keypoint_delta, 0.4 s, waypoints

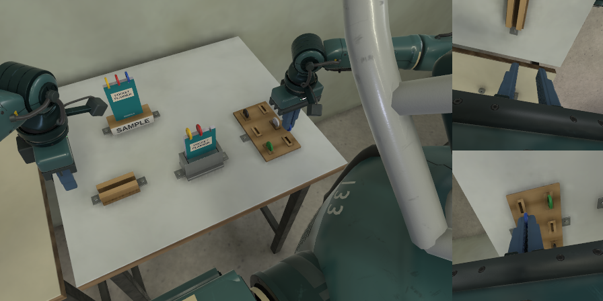R 167 603 527, -1 100 -1, -89 -1 -45, 4. L -284 507 309, -10 99 -4, 45 1 -89, 30. Base. Camera 1492, 1 81 59, 100 -2 0

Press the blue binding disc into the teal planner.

R382415465495499498504500502 L500500500
